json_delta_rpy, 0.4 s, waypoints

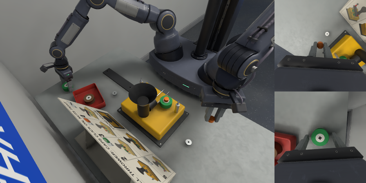R 576 -468 23, 20 0 -98, 0 -100 0, 76. L 347 248 192, 11 8 -99, 59 -80 0, 21. Base. Camera 710 280 676, -44 -48 -76, -70 71 -5

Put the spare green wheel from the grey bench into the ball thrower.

{"right": {"position": {"x": -0.3, "y": 0.1, "z": -6.0}, "rotation": {"roll": -0.2, "pitch": -0.1, "yaw": 0.0}, "grip": 0.35}, "left": {"grip": 0.00}, "base": {"forward": 0.1, "left": 0.2, "turn_left": 0.0}}
